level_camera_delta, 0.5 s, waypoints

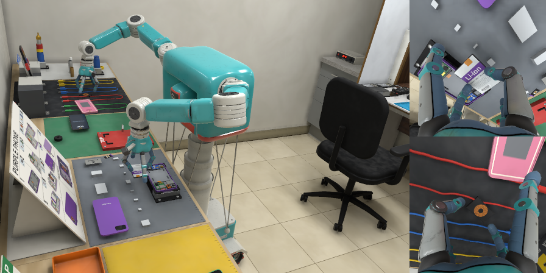R -549 703 1766, -1 100 -8, -100 0 10, 62, tips 0 -38 123, 92 0 112, 0 38 123, -92 0 112. L -154 669 1012, -1 100 -1, -91 -1 -41, 36, tips 0 24 123, 76 0 122, 0 -25 123, -77 0 121. Base. Camera 740, 5 46 89, 99 -11 0

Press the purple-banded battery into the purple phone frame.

R500500500t500500500i504500496m500500500r496500496 L565507527500500499485t500492497i500500500m500511496r501500500
